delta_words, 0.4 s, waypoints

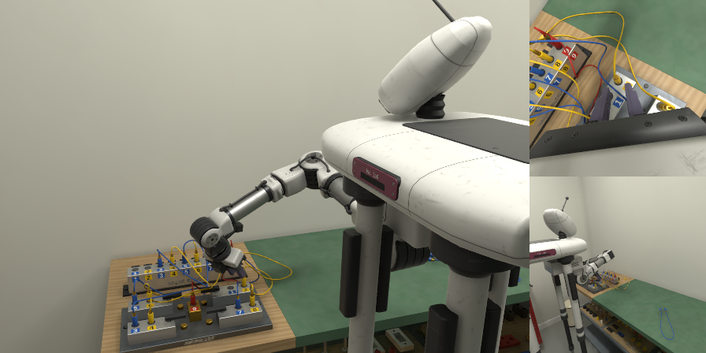R -97 659 1204, 31 81 50, 85 0 -53, 26. Base. Camera 774, -1 29 96, 100 2 0

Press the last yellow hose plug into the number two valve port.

R left 2 up 31 away 36 tipnear 10 cw 8 tipleft 8 B500500500
